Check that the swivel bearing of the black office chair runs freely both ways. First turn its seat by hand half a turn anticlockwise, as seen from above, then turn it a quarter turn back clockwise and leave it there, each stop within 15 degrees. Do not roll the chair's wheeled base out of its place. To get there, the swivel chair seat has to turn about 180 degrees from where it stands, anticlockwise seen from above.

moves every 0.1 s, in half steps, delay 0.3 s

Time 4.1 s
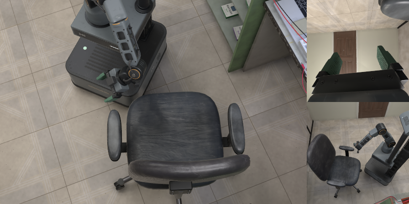C569 R434912423426564481535513407094e446818485

hold
R508504500497502494500
R521508499495506486500
R541514500490512474500
R559518499484518463500
R572522498480522453500
R581522499479526448500
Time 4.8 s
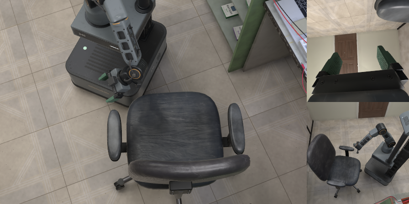C569 R437913423430569481533508406094e447818485

R586520499481530447500
R589520499484532447500
R591520498486534447500
R592518499486534447500
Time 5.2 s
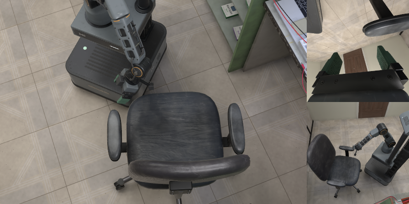C569 R454918423454586480514485402094e447817487

R595516499488536449500
R596514498491538449500
R599514498492538450500
R599514498492540450500
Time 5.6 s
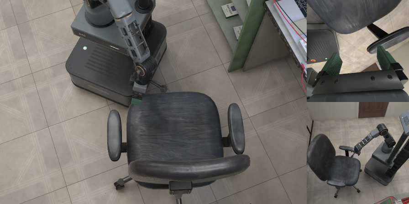C569 R473922423484596478481475405094e449817488

R600514499495542450500
R602512498498542450500
R605510498498542450500
R606510497497542453500
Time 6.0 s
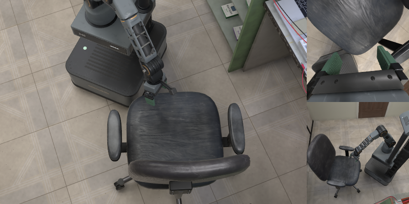C569 R494924422512595473447483417094e453819487

R609510497499542452500
R609512497500544453500
R609510497500544453500
R613508498500544453500
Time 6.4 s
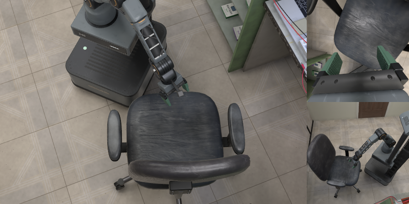C569 R519927421537585462419509442094e462825486

R615508497499542452500
R615508497499542452500
R609508497500540453500
R601508497502536455500
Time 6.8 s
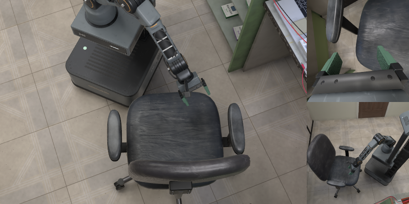C569 R539929420548572450412535467094e470831485

R584508496500530462500
R561506498498522472500
R535502500499512482500
R514500501
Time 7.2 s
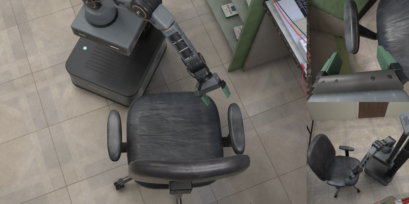C569 R563931419553554434424565492094e485847487

R503500500
hold
hold
R503504492
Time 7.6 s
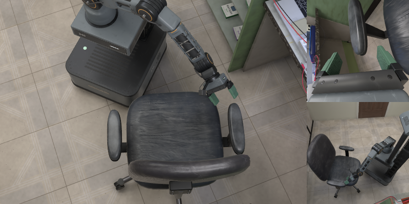C569 R568931419553549431430571496094e487851488

R509512478
R517522465
R526528457500500500462
R530530453
R533532450499500499500
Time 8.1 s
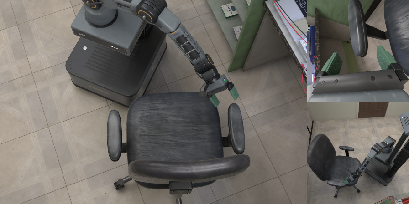C569 R569933415553549431429571496094e488856486

R531528457
R527522467
R519512479
R509504492499500499460
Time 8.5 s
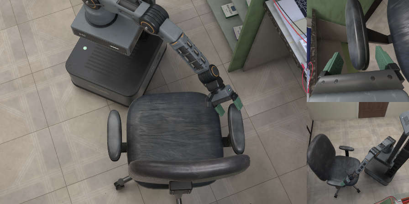C569 R575939406553549431429571496082e490869483

R507500499499498499490
R504500502500498500490
R504500507499494501490
R501502518499490501500
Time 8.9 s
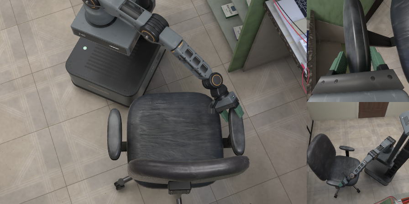C569 R578942401552549430429571497062e490882481

R495502532499486501500
R491504544500482503500
R488504549501480504500
R483504552501478504500
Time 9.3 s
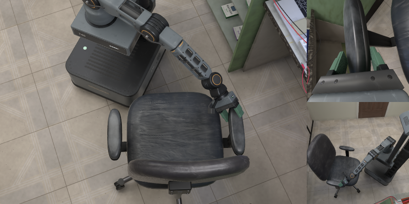C569 R578942402554549431430571496062e490879481

R478504556500476506500
R470504558498474504500
R461504567498470504500
R452506572500464506500
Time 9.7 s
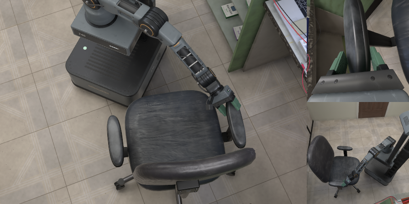C569 R576942411564548440432572486062e489868482

R445506573500462506500
R439506570498462504500
R433506565498462504500
R427506560497462506500
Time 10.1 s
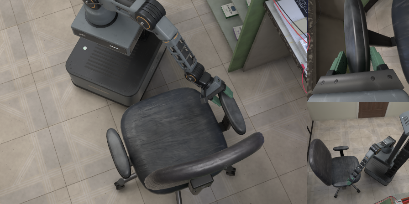C569 R569941426576548456438572470061e485855482

R424506554497464506500
R422508548498464504500
R418508544498462504500
R412508538498462504500
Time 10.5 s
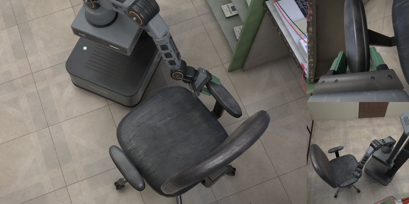C569 R556941440586547480449572453061e479846481

R410508532498464504500
R407508526498464504500
R409508522498462504500
R407510515498462504500
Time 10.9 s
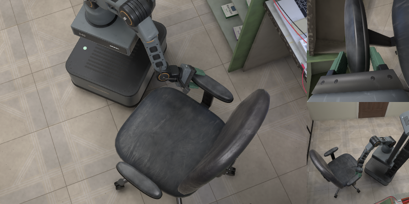C569 R537941451588547508467572439061e469841475

R406510508498464504500
R405510501496464504500
R407510494496464504500
R408510487496462504500
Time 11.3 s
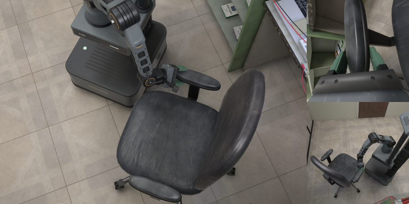C569 R520941455583547529483572433061e461840470

R412510481496462504500
R415510476497464503500
R420510473496468501500
R430510472494472503500
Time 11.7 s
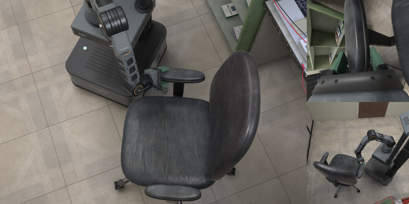C569 R500941455571547552503572430060e451841464

R443510474494476503500
R457510477496480501534
R470510482496484501500
R481510488496490501500
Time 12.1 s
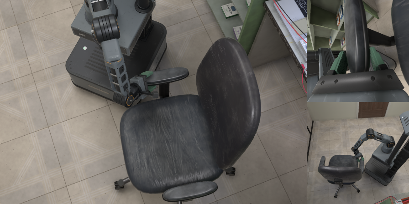C569 R483941450556547568520572433060e444846459

R490510495
hold
hold
hold
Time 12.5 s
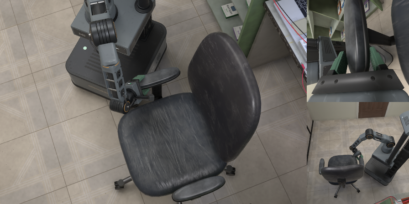C569 R476941446547547574528572436060e442849457

hold
hold
R493492484494502500500
R490478471490504498500
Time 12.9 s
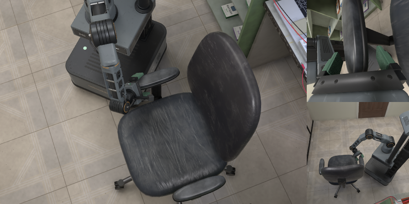C569 R475942446547549574528571435094e442849457

R504454472486500497500
R525432482482498495500
R545426496472512496500
R556430508465528497500
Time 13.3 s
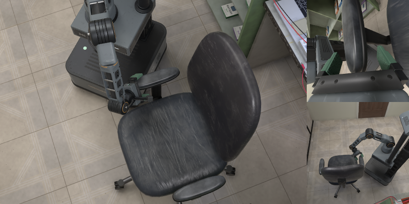C569 R474939442549552570527568431094e440845458

R562432516459538497500
R564434519455542498500
R566432524452544501500
R568430527452542501500
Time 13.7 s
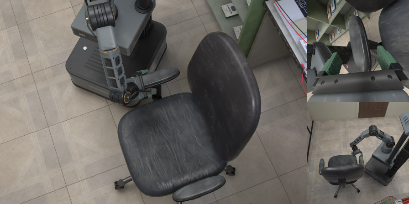C569 R485924442557564551519550415094e441826473

R568428529452538501500
R568426529455536501500
R568426532459534500500
R567426534463534499500
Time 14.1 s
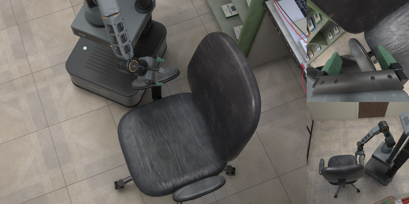C569 R497911446566574511493521402094e441812493

R567426536469534499500
R567422536473534498500
R564422536479536498500
R561424536486538499500
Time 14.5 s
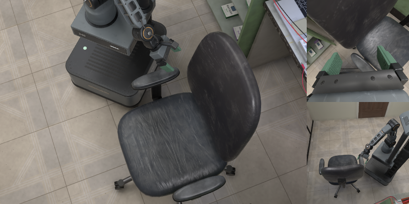C569 R512896453563572471467490406094e437804514

R558426536494542500500
R555424536501546499500
R550426536510548499500
R544430533514548501500
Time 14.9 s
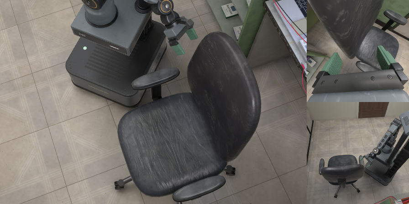C569 R526880461552565444444476421094e436803521

R530444524514538501500
R518460516513526499500
R508476506507514499500
R504492502503506500500
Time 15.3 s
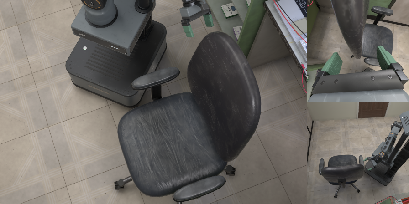C569 R537864468530568433420480444094e444805522

hold
hold
R508500488
R517502474
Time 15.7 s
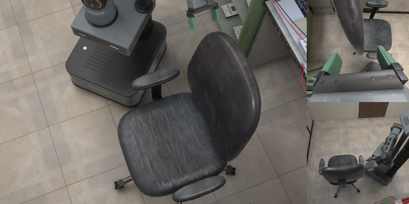C569 R540858470521572434413483453094e448806522

R524508461
R529512454500502500460
R527516450
R524520450
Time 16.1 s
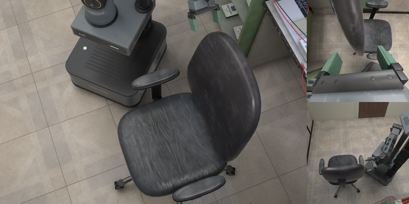C569 R542858467521572434413483453094e452807520

R517520457
R514516468
R506508483
hold
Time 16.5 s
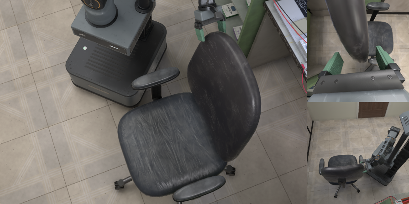C569 R547862457520572434413483454083e458810516

hold
R497500500500500500460
R497500500500502500460
R497500500500502500490
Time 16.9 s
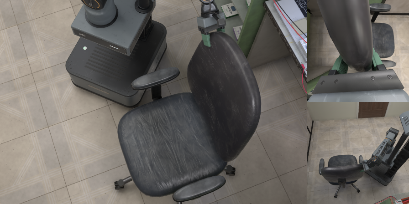C569 R549864453521572434413483454055e461812514

R497498497500500500460
R497498497500500500490
R497500497500500500490
R496498498500500500490
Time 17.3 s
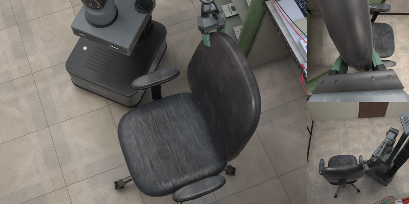C569 R549864453521572434413483454055e461812514

R487500504500496500500
R476498509500492500500
R463500516500486500500
R450500519500482500500
R436500522499476501500
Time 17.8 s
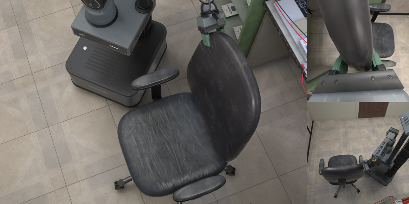C569 R548864454522572435414483452055e458810515

R423500523500474503500
R411500522500470503500
R403500519499468501500
R399500512499468501500
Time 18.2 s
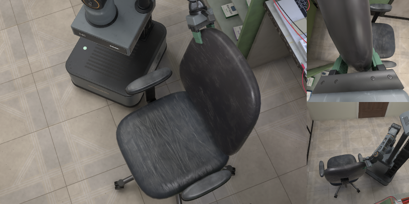C569 R539864458532572438421484441055e447806518

R402500506501468501500
R411502501501472501500
R419502496501474501500
R424502492500476503500
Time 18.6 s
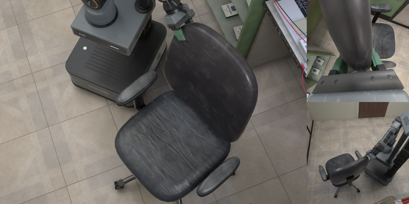C569 R518864463548572450442484420054e421803529

R425502487499476501500
R426502485499476501500
R423502479499472501500
R413502471499468499500
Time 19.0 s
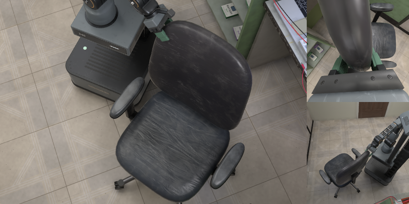C569 R501864462557573462460484410054e413805539

R408502463497466500500
R410500456497466500500
R418500453497468500500
R427500451497470500500
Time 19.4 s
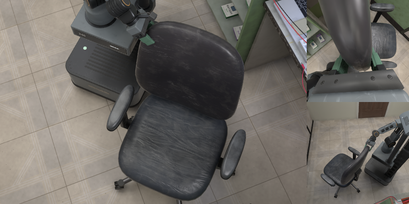C569 R483864458565572477482484403054e419805543

R437502452497474500500
R449502457497478500500
R463502463496484501500
R474502472496490501500
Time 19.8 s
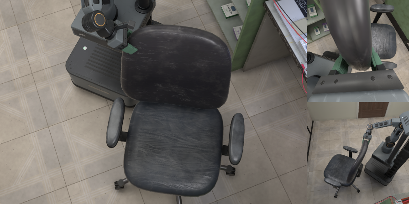C569 R466864449569572494508485401054e425803530

R485502481497494500500
hold
hold
hold
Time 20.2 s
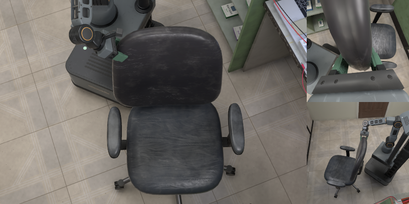C569 R459864443569572502519484403054e426803522

R511502506497506500500
R521502513497512500500
R534502525497518500500
R543502531499520499500
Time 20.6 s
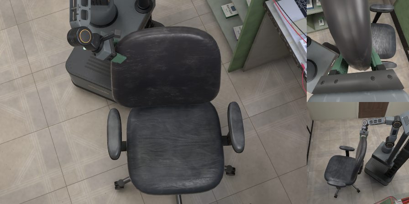C569 R458864442569572503520484403054e426803522

R557502537500526500500
R568502543500530500500
R580502545500532500500
R586502546500534500500
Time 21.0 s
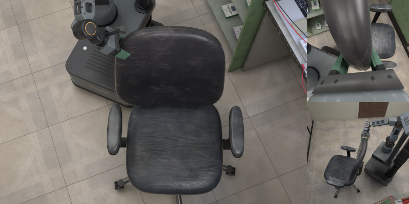C569 R465864448569572493508483402054e425803533

R592502540501534501500
R592504534501534501500
R585504527501532501500
R577504521501528501500
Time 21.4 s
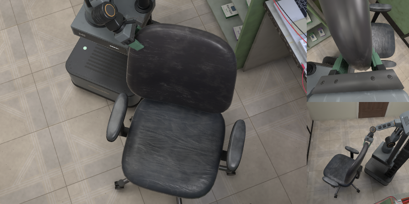C569 R482864457564572475482483403054e417805544

R573504514501526501500
R575504510503526500500
R578504507501526499500
R583504502501528499500
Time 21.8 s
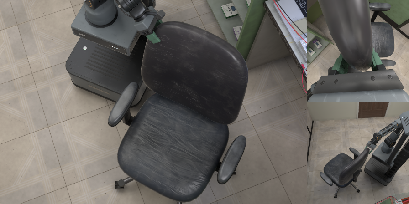C569 R499863462556572460459482411054e413804537

R594504495501532499500
R601502488501534499500
R601502482501534499500
R598502477501534499500
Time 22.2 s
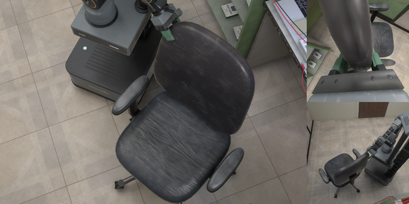C569 R516863463546572449441482422054e425803527

R597502470501536499500
R593502462500534500500
R589502455500534500500
R582502451501532499500
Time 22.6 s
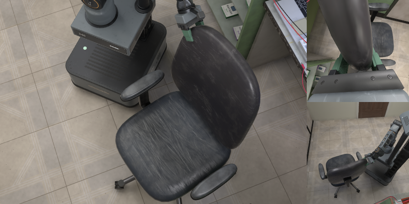C569 R537864459531572438421483441054e448806518

R573502449500530497500
R560502453500526497500
R550502457501522499540
R537502463501516499500
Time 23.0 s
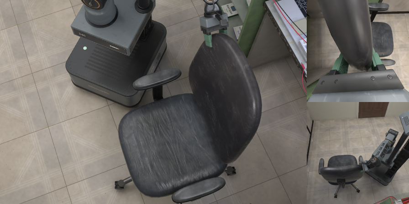C569 R555864450513572432408483464054e472820511

R525502471501512499500
R515502481501506499500
hold
hold
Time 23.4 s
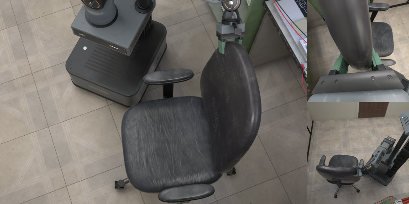C569 R565864442502572431404483479055e486835505

R500498500
R500500500500500500500
hold
hold
